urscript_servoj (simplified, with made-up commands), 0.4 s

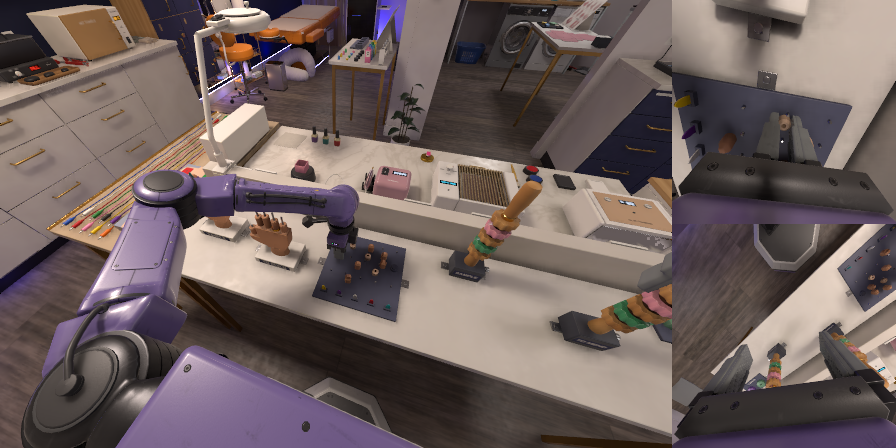R joints 168 69 57 117 66 155 -166, 320 -300 395, 0 0 -100, 50 87 0, 94. L joints 92 41 74 102 -65 -89 -1, 492 145 28, 0 -1 -100, 100 4 0, 17. Torso joints 687. Base. Camera 123 26 619, 61 22 -76, 34 -94 0
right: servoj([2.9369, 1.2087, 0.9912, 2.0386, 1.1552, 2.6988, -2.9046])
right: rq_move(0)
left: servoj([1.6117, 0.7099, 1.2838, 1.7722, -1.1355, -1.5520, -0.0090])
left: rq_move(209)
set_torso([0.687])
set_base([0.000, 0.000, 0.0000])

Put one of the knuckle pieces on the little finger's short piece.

right: servoj([2.9361, 1.2078, 0.9928, 2.0390, 1.1566, 2.6982, -2.9027])
left: servoj([1.7756, 0.8222, 1.3054, 1.8720, -0.9533, -1.6973, 0.0142])
left: rq_move(225)
set_base([0.000, 0.000, 0.0001])
